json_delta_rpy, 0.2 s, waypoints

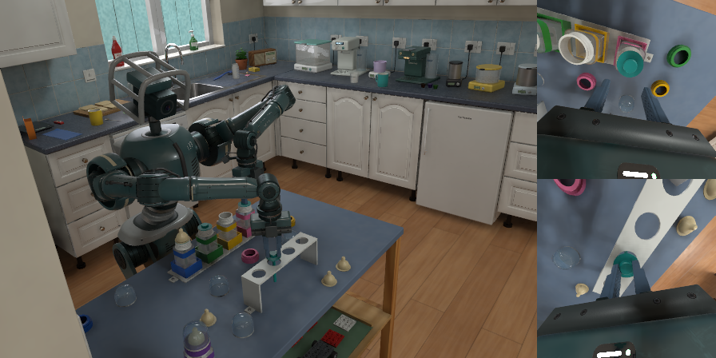R 569 -41 134, 1 1 -100, 74 68 2, 22. L 311 148 157, 4 -1 -100, -2 100 -1, 56. Base. Camera 1285 -835 867, -61 67 -42, 76 65 -6

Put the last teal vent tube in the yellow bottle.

{"right": {"position": {"x": 0.2, "y": 0.1, "z": 41.7}, "grip": 0.17}, "left": {"position": {"x": 50.7, "y": 3.3, "z": -3.7}, "rotation": {"roll": 0.2, "pitch": -1.2, "yaw": -0.9}}, "base": {"forward": -0.1, "left": 0.0, "turn_left": 0.0}}
